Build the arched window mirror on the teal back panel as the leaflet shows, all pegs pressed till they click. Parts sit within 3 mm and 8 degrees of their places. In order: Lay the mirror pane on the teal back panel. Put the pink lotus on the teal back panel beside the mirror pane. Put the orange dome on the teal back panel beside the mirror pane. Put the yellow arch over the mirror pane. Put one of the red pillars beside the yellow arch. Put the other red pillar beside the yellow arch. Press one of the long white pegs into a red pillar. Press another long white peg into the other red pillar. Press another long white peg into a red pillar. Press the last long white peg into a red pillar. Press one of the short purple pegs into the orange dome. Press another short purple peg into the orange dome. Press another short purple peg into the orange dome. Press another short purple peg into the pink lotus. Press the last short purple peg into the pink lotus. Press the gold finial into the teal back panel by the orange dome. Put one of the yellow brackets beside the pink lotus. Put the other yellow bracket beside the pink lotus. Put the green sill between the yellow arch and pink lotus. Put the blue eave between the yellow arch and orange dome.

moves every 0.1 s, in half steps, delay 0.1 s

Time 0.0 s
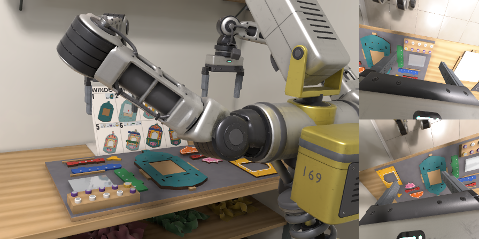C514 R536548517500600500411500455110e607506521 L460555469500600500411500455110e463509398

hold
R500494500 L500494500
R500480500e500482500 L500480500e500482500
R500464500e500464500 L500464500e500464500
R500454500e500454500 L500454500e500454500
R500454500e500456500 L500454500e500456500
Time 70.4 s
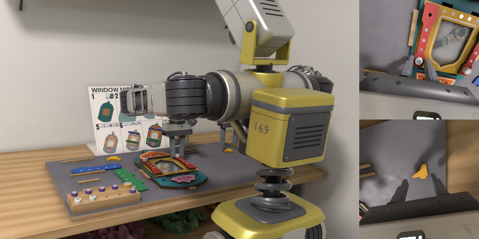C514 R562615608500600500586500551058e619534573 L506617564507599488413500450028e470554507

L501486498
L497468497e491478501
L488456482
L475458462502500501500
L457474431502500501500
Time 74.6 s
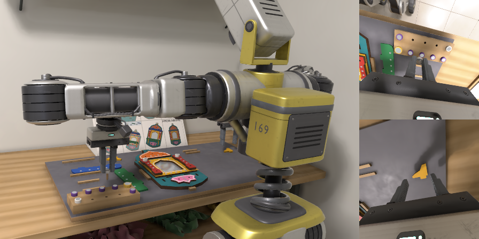C514 R562615608500600500586500551058e619534573 L459602488500600499413499450016e435540425

L580500611503500499500e483522653
L587500605e500518652
L590502597e516516645
L588504590
L570514572
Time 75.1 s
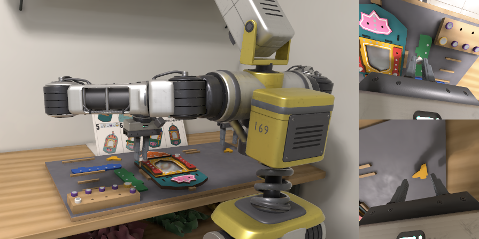C514 R562615608500600500586500551058e619534573 L481602517500600499413499450016e436546465

L545532544
L521536522
L508528508
L502516501
L500506500
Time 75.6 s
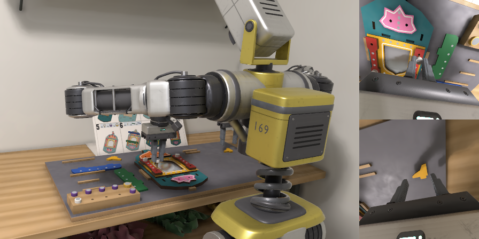C514 R562615608500600500586500551058e619534573 L489609526500600500413500450016e439550474

hold
L500500500
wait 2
L500510500
L498520499
L500526500
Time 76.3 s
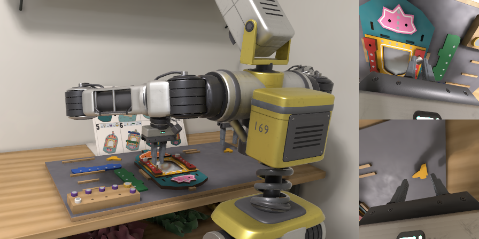C514 R562615608500600500586500551058e619534573 L489611526500600500413500450016e439551474

L500528500
L500530500
L500530500
L501530498
L501528498
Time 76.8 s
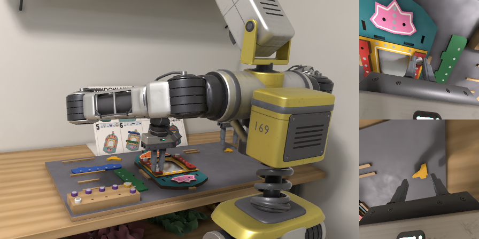C514 R562615608500600500586500551058e619534573 L489617526500600500413500450016e440554473

L499526497
hold
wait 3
L499514497
L499504497498500499512
L499502497
